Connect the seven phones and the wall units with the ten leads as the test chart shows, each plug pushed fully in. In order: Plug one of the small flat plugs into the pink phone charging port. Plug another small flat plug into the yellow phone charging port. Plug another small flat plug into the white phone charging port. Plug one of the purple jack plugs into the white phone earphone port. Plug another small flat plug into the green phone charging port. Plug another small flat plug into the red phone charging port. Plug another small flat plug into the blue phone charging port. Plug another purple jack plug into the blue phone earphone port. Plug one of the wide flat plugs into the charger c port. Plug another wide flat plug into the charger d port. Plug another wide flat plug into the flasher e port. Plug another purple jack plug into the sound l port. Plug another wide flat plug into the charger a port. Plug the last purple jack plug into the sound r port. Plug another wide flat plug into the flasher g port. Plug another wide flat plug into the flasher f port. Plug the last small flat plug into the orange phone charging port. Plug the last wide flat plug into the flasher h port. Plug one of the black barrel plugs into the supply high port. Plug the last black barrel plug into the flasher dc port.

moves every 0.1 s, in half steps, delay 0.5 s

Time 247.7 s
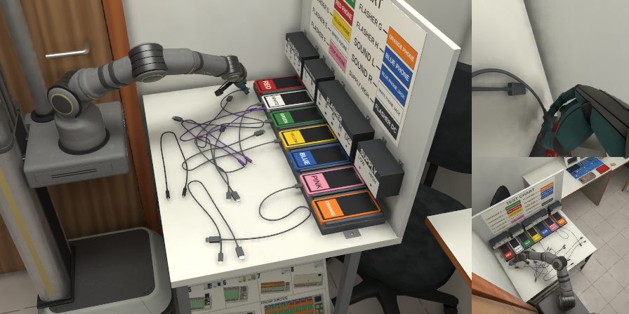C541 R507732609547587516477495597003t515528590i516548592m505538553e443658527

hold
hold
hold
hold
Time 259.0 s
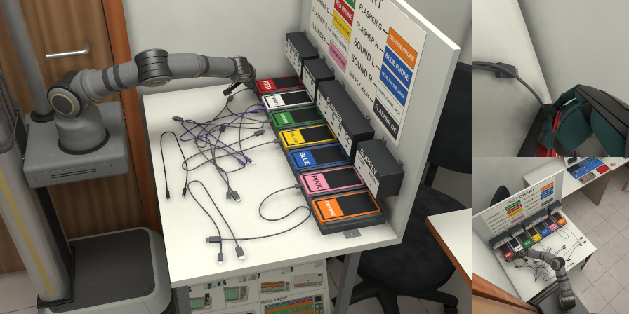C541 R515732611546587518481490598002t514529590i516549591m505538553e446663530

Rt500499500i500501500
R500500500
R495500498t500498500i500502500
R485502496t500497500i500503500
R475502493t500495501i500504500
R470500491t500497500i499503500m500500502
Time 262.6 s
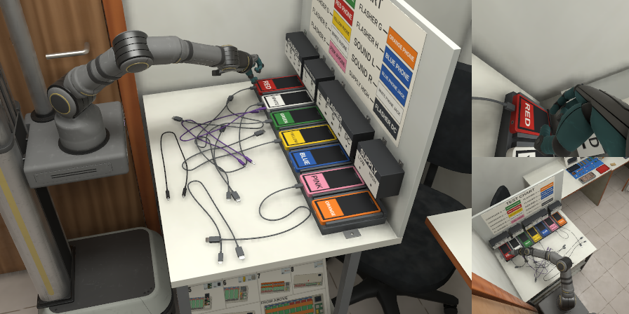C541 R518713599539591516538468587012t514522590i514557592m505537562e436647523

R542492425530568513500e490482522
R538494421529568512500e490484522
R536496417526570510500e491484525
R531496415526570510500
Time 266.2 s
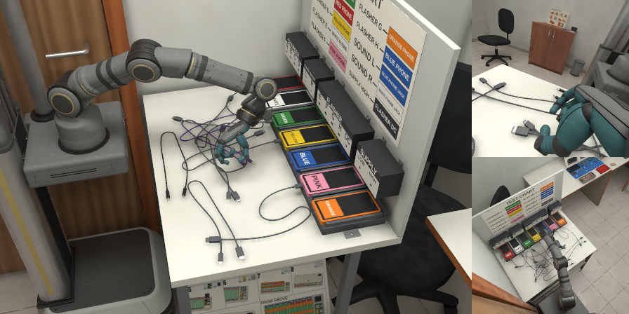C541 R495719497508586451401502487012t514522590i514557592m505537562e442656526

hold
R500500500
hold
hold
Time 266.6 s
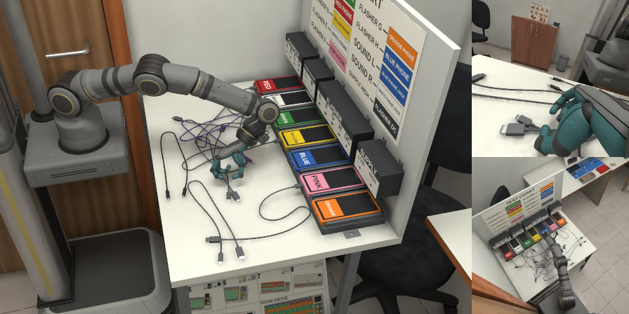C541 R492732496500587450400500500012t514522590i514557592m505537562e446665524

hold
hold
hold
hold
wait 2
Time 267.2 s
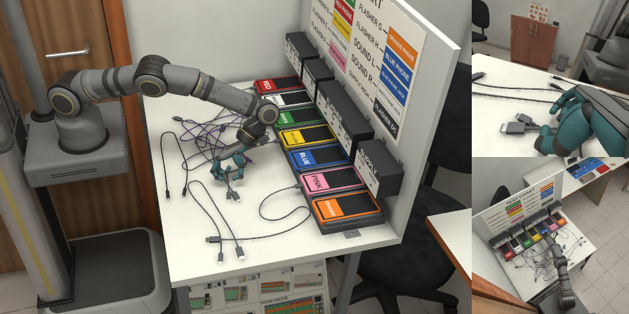C541 R492733496500587450400500500012t514522590i514557592m505537562e446665524

hold
hold
hold
hold
hold
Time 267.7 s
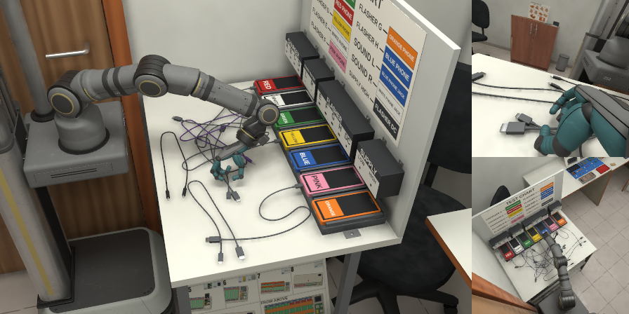C541 R492733496500587450400500500012t514522590i514557592m505537562e446665524

hold
hold
hold
hold
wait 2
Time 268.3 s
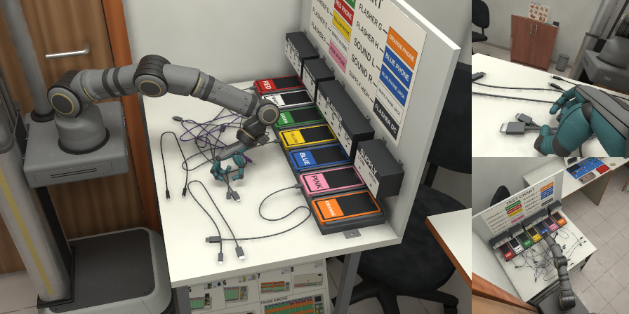C541 R492733496500587450400500500012t514522590i514557592m505537562e446665524

hold
hold
hold
hold
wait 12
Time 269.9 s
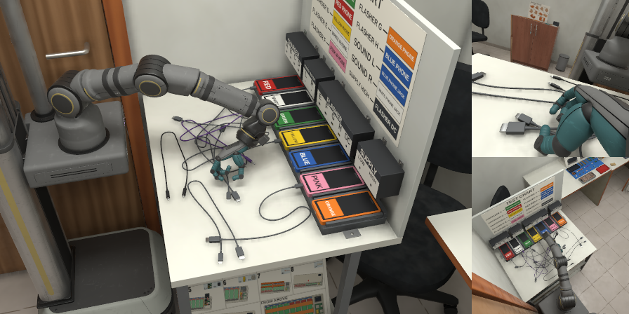C541 R492733496500587450400500500012t514522590i514557592m505537562e446665524

hold
hold
hold
hold
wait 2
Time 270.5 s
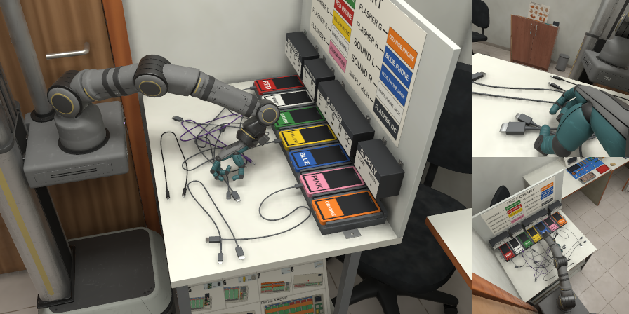C541 R492733496500587450400500500012t514522590i514557592m505537562e446665524

hold
hold
hold
hold
hold
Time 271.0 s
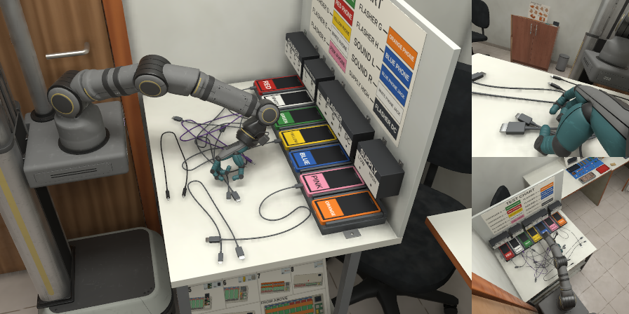C541 R492733496500587450400500500012t514522590i514557592m505537562e446665524

hold
hold
hold
hold
hold
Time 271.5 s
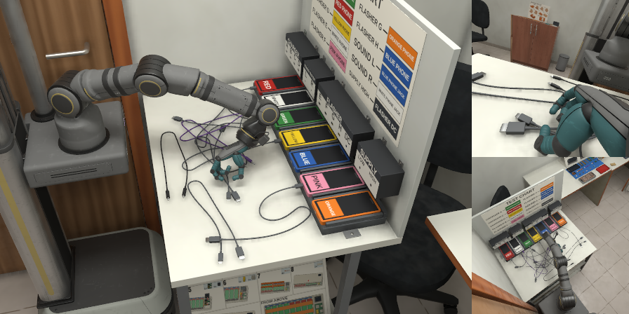C541 R492733496500587450400500500012t514522590i514557592m505537562e446665524

hold
hold
hold
hold
hold
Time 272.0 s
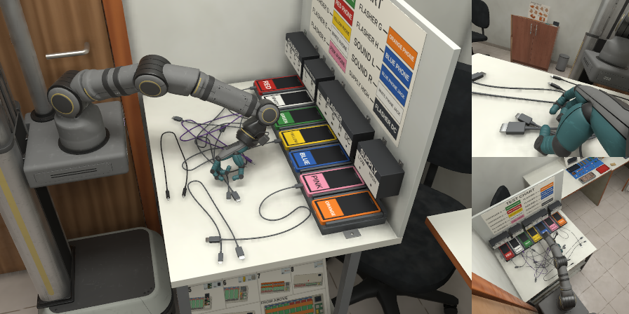C541 R492733496500587450400500500012t514522590i514557592m505537562e446665524

hold
hold
hold
hold
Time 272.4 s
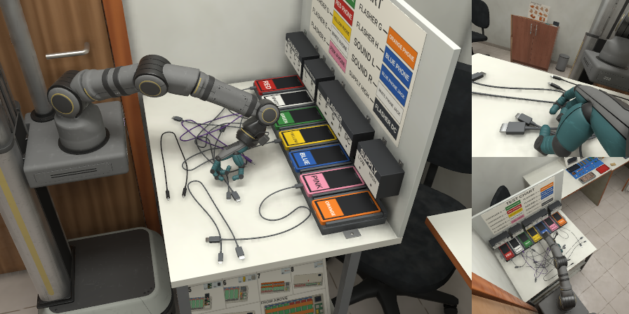C541 R492733496500587450400500500012t514522590i514557592m505537562e446665524

hold
hold
hold
hold
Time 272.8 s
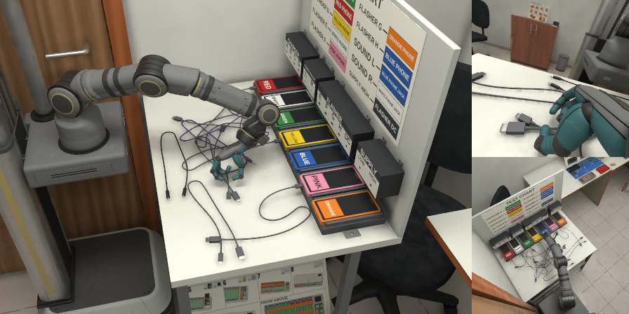C541 R492733496500587450400500500012t514522590i514557592m505537562e446665524

hold
hold
hold
hold
hold
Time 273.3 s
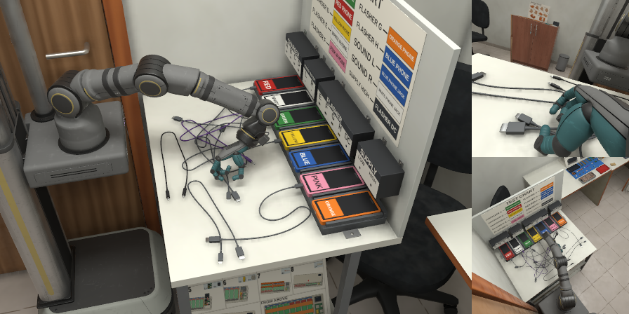C541 R492733496500587450400500500012t514522590i514557592m505537562e446665524

hold
hold
hold
hold
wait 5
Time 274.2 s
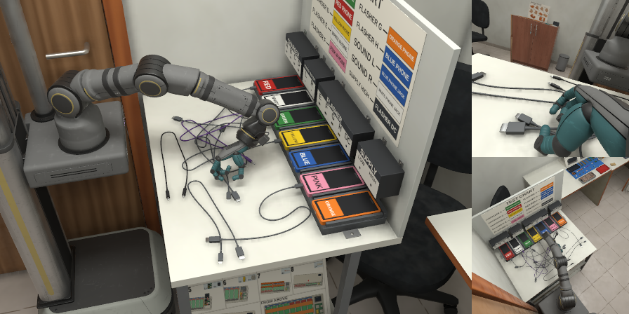C541 R492733496500587450400500500012t514522590i514557592m505537562e446665524

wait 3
R503490492505490502500i500501500
R506482484511478504500
R508472477516464506500
R509470475520456507500
R510472474522452506500
R512478473523450508500
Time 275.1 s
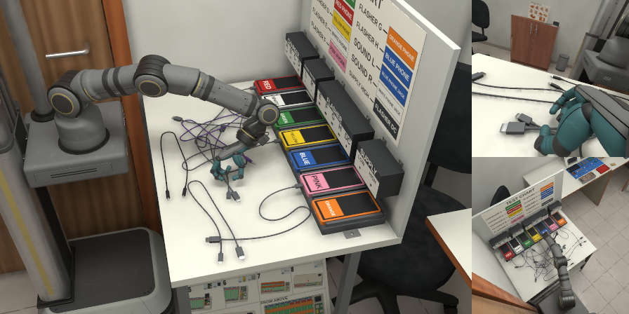C541 R492733496500587450400500500012t514522590i514557592m505537562e446665524

R512488473523450508500
R513502470521450508500
R514526472520454507500
R515550474518462505500
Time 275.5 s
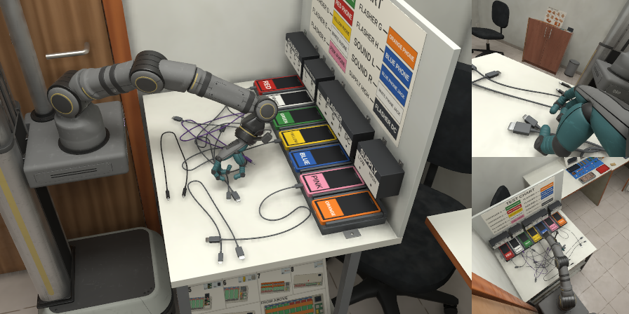C541 R494729493506591458402498482013t514522590i514558592m505537562e444661522

R511558480512476503500
R508554488505488502500
R504540494
R501528497
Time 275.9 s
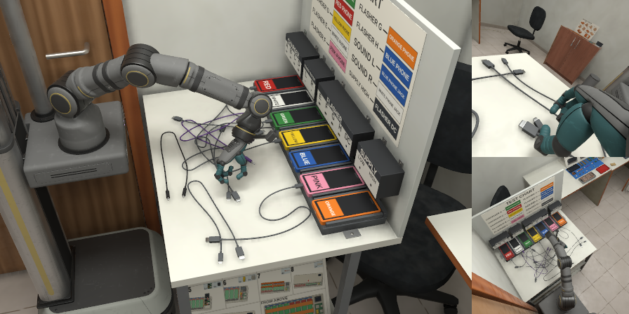C541 R496727489512596474411498454013t514522590i514558592m505537562e440655519

R502516499
hold
Rt500499500
hold
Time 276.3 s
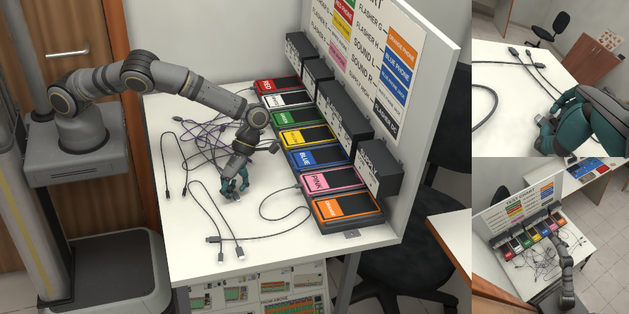C541 R498736485513598484421500439013t514522590i514558592m505537562e441658516

Rt500499501
hold
hold
Rt501499501
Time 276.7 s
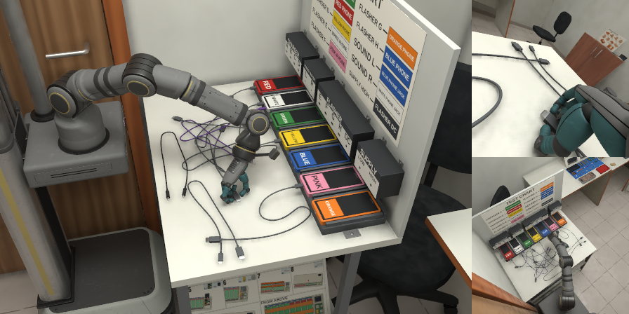C541 R498739485513598483421500438013t514522590i514558591m505537562e442660516

Rt501504501i501495501
hold
Ri500495500
Rt500502500i500495500
Rt500502500i500495500
Rt500500499i501498499
Rt500507497i501493496m500500498
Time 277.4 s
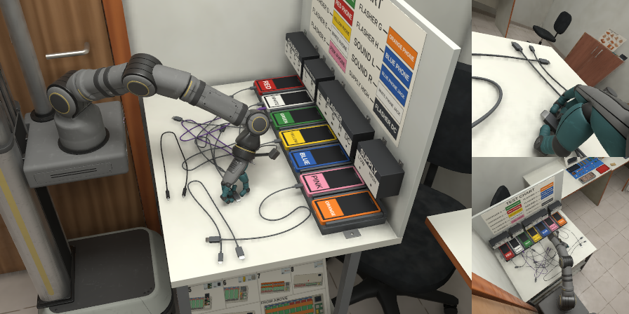C541 R499739485513598484421500438012t514522590i515557591m505537562e441660516

Rt501513493i502488492m500500497
Rt502514493i503487492
Rt502516493i503485492m500500497
R498498501
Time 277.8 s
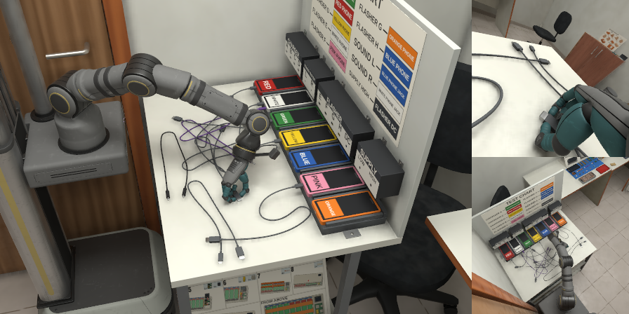C541 R499739485513598484421500438006t515525590i515551592m505537562e441660516

R498494501m500500497
R500486500i503485491
R500476500t501512494i502488493m500500497
R500466500t500507497i501492496
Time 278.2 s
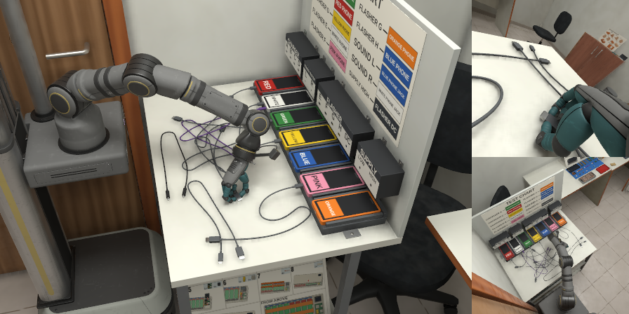C541 R499740485513598484421500438005t515526589i515550591m506537560e442660516

R500458500t501506497i501493496m500500498
R500460500m500501498
R499474498
hold
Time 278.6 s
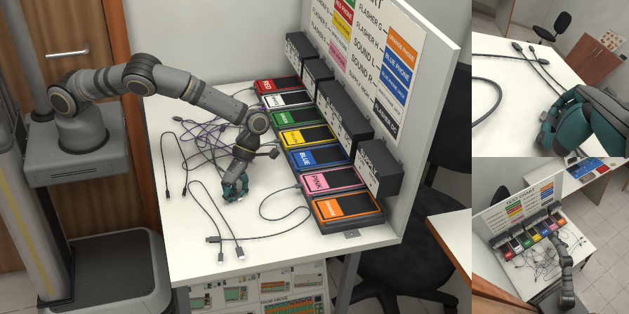C541 R499738485513598484421500439004t515527590i515550592m506537556e441659516

hold
hold
hold
hold
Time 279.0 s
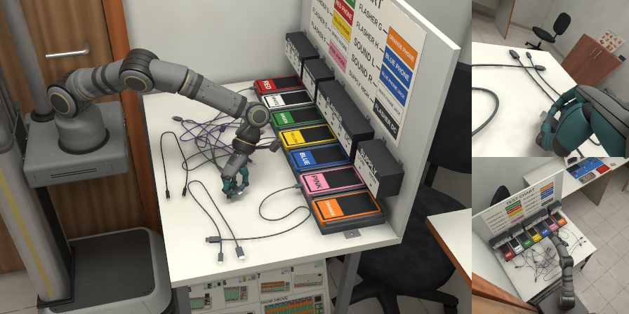C541 R498732485513598484421500439005t515526590i516550591m506537554e440656516

R498500501500502500500
R488498497500510500500
R474494490500520500500
R457492481500534500500
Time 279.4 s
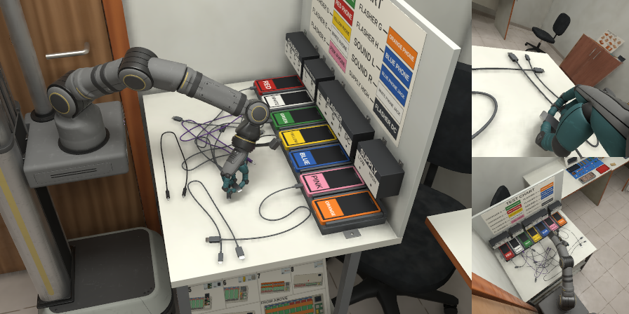C541 R498731485513598484421500439005t515526590i516550591m506538553e439656516

R445490478500544500500
R438492477500548500500
R435494476500550500500t501507497i501493496
R437500475501550502500t501509496i501491495
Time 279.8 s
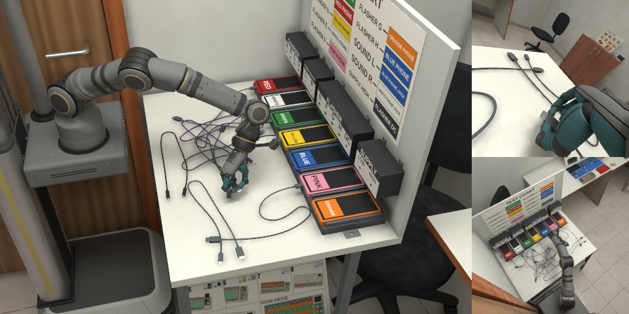C541 R498731485513598483420500440005t515526590i516550591m506538553e439656516

R437504475501550502500t501511495i502490494
R437510475501550502500t501513494i502488493
R436514473500550500500t501508497i501492496
R436520473500550500500t501506498i497493496
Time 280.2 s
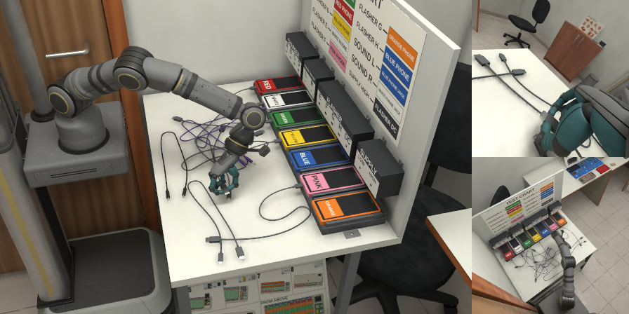C541 R488730481508598480407500463005t515526590i516550591m506538553e436653512

R437522475500550500500t503506498i496493496
R447520479503542501500t502506498i500493496
R461518484503532501500t502507497
R476520491500518500500
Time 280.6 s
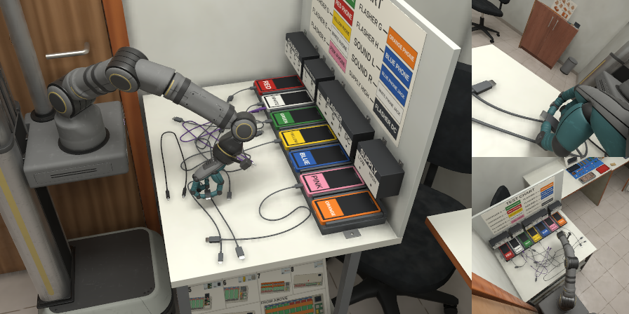C541 R478730477502598479401500489004t515527590i519549591m506538553e434652509

R488524497500508500500
R496524500t500506498
R500518500
R502510499
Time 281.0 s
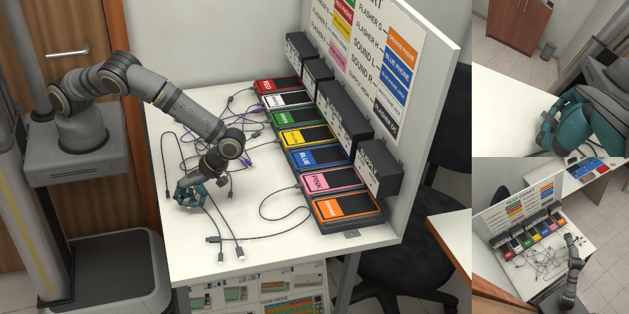C541 R466734473496598480402500521005t515526590i515550591m506538553e430652503

hold
hold
R500500500
hold
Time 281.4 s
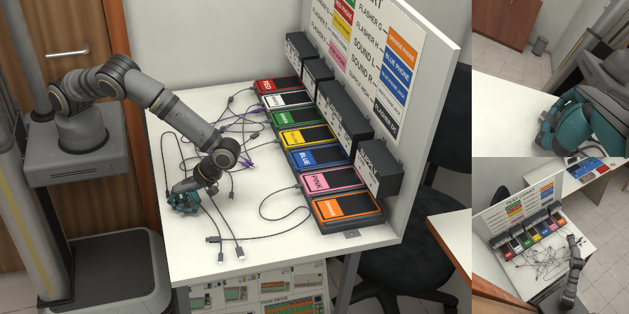C541 R464738472495598480403500526005t516526590i515550591m506538553e430653502

hold
Rt501504498i501496498
Rt500501500i500499500
Rt500499500i500501500
